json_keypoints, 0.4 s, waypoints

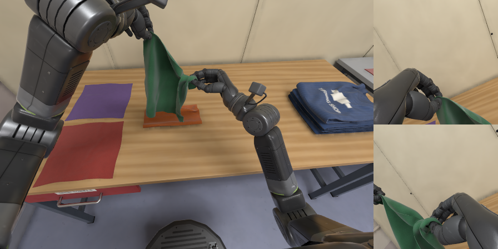R 493 -72 1095, 34 93 -15, 92 -29 27, 0, tips 16 47 121, 21 60 126, 4 57 124, -13 54 122, -28 56 109. L 518 45 1225, 52 -25 -82, -85 -3 -53, 0, tips 16 -46 122, 21 -57 125, 4 -55 124, -13 -51 122, -28 -53 110. Base. Head -6 49. Camera 86 -8 1389, 63 -7 -77, -10 -99 0
{"right": {"points": [452.7, -183.5, 1112.9, 484.1, -69.0, 1092.4, 502.4, -74.8, 1097.9], "thumb": [15.7, 47.1, 120.8], "index": [21.5, 59.7, 125.5], "middle": [3.8, 57.4, 124.2], "ring": [-12.8, 54.5, 121.6], "little": [-28.1, 56.2, 109.0]}, "left": {"points": [455.7, 75.1, 1322.8, 509.4, 44.8, 1219.4, 526.4, 45.4, 1229.9], "thumb": [15.7, -45.6, 121.5], "index": [21.5, -57.3, 125.5], "middle": [4.3, -55.4, 124.1], "ring": [-12.7, -51.3, 121.8], "little": [-27.5, -53.5, 109.7]}, "base": [0.0, 0.0, 0.000], "head": [-0.100, 0.849]}

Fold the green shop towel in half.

{"right": {"points": [446.4, -165.4, 1110.2, 486.8, -55.1, 1083.6, 505.0, -63.1, 1085.7], "thumb": [17.9, 59.5, 115.0], "index": [20.4, 47.4, 121.4], "middle": [4.1, 53.5, 122.4], "ring": [-12.8, 54.4, 121.7], "little": [-28.0, 56.2, 109.0]}, "left": {"points": [466.1, 50.0, 1341.1, 515.2, 32.8, 1232.5, 532.4, 30.8, 1242.5], "thumb": [17.2, -58.3, 116.1], "index": [19.8, -44.1, 120.3], "middle": [4.7, -52.3, 122.8], "ring": [-12.7, -51.2, 121.8], "little": [-27.4, -54.2, 109.7]}}
